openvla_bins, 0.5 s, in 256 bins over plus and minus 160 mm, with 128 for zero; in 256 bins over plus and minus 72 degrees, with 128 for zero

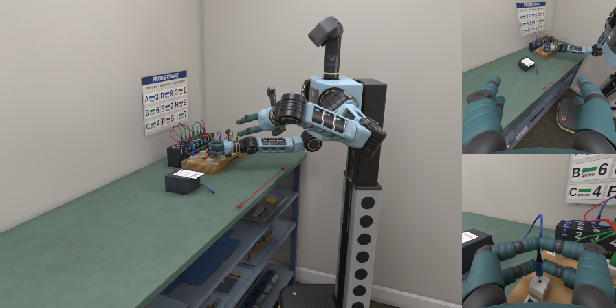R -122 -26 2094, -100 7 -6, -7 -28 96, 0, tips 18 -5 108, 19 6 108, -19 10 107, -19 -10 107. L 91 -86 1327, -31 14 94, 94 -9 32, 112, tips 19 66 131, 19 -66 131, -19 -66 131, -19 66 131. Base. Camera 685, 0 -96 -28

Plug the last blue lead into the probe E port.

128 138 131 128 128 128 0 128 128 128 128 128 128 128 128 128 128 128 128 128 128 128 128 128 128 255 128 128 128 128 128 128 128 128 128 128 128 128 128 128 128
